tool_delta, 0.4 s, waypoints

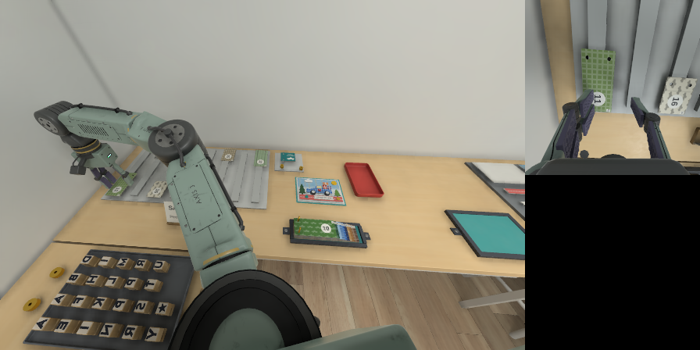R -518 477 416, 1 100 -1, 100 -1 0, 60. Base. Head -11 47. Camera 1334, 0 73 68, 100 0 0

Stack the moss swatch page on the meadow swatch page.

R509473514500501507500 B500500500 E500500
